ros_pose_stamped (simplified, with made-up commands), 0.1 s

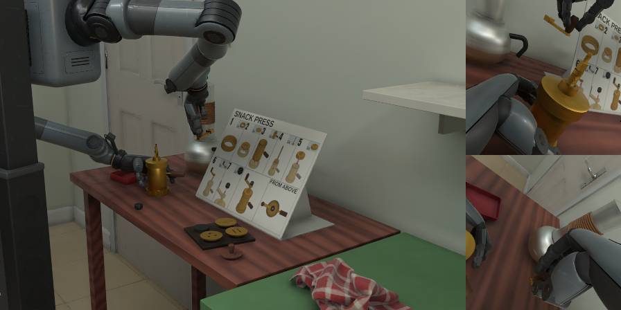R 435 -199 192, 8 -18 -98, 64 76 -9, 10, tips 17 32 123, 24 58 125, 6 59 125, -14 43 57. L 326 -128 41, -23 -85 -47, -96 26 0, 90, tips 17 7 123, 28 -100 125, 6 -100 125, -13 -40 67. Base. Camera -965 -1396 616, 77 58 -27, 60 -80 0
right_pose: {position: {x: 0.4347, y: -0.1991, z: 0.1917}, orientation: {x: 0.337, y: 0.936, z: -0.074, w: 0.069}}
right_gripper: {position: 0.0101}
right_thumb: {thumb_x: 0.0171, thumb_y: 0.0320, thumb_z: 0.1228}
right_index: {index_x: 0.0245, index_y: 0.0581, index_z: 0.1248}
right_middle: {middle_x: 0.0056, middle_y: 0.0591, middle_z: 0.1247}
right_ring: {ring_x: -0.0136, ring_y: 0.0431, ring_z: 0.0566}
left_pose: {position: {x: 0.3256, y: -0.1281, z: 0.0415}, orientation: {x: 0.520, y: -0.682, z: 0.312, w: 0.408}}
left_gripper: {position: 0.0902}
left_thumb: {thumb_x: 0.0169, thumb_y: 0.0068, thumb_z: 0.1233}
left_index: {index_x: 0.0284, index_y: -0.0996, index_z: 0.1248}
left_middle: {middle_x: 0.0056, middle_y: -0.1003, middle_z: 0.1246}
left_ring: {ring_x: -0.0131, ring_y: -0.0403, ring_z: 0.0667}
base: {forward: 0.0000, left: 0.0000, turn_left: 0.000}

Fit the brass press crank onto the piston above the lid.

right_pose: {position: {x: 0.4347, y: -0.1991, z: 0.1920}, orientation: {x: 0.337, y: 0.936, z: -0.074, w: 0.070}}
right_gripper: {position: 0.0000}
right_thumb: {thumb_x: 0.0180, thumb_y: 0.0421, thumb_z: 0.1208}
right_index: {index_x: 0.0245, index_y: 0.0511, index_z: 0.1228}
right_middle: {middle_x: 0.0056, middle_y: 0.0521, middle_z: 0.1217}
right_ring: {ring_x: -0.0134, ring_y: 0.0424, ring_z: 0.0563}
left_pose: {position: {x: 0.3404, y: -0.1259, z: 0.0413}, orientation: {x: 0.523, y: -0.680, z: 0.314, w: 0.406}}
left_gripper: {position: 0.0900}
left_thumb: {thumb_x: 0.0168, thumb_y: 0.0071, thumb_z: 0.1231}
left_index: {index_x: 0.0286, index_y: -0.0996, index_z: 0.1248}
left_middle: {middle_x: 0.0056, middle_y: -0.1007, middle_z: 0.1246}
left_ring: {ring_x: -0.0131, ring_y: -0.0403, ring_z: 0.0668}
base: {forward: -0.0110, left: 0.0000, turn_left: -0.007}
